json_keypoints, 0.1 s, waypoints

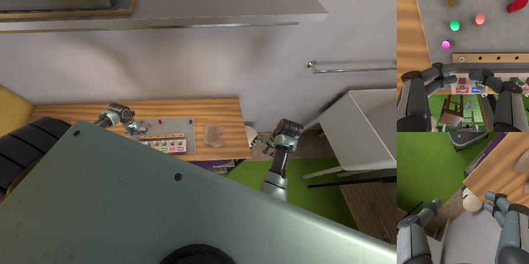R 453 -206 163, 0 0 -100, 32 95 0, 80, tips 0 -49 146, 12 48 146, -12 48 146. L 308 499 92, 0 -1 -100, 37 -93 1, 18, tips 0 18 129, 12 -17 131, -12 -17 131. Base. Head 22 64. Camera 108 24 865, 40 16 -90, 37 -93 0
{"right": {"points": [452.9, -206.2, 283.4, 437.1, -253.2, 163.2, 468.8, -158.4, 163.5], "thumb": [0.0, -49.0, 145.6], "index": [11.5, 48.0, 146.4], "middle": [-11.5, 48.3, 146.4]}, "left": {"points": [307.7, 499.8, 212.1, 314.6, 480.8, 92.3, 300.4, 516.3, 91.9], "thumb": [0.0, 18.4, 129.2], "index": [11.5, -16.9, 130.9], "middle": [-11.5, -17.1, 131.1]}, "base": [0.0, 0.0, 0.000], "head": [0.382, 1.124]}

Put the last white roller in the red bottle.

{"right": {"points": [453.5, -207.1, 282.8, 436.7, -253.8, 162.6, 469.6, -159.1, 163.0], "thumb": [0.0, -48.8, 145.5], "index": [11.5, 48.1, 146.3], "middle": [-11.5, 48.5, 146.2]}, "left": {"points": [309.3, 499.5, 172.9, 317.6, 481.8, 53.0, 301.3, 516.8, 52.9], "thumb": [0.0, 18.1, 129.6], "index": [11.5, -16.5, 130.8], "middle": [-11.5, -17.2, 131.5]}, "base": [0.0, -0.1, -0.001], "head": [0.381, 1.124]}
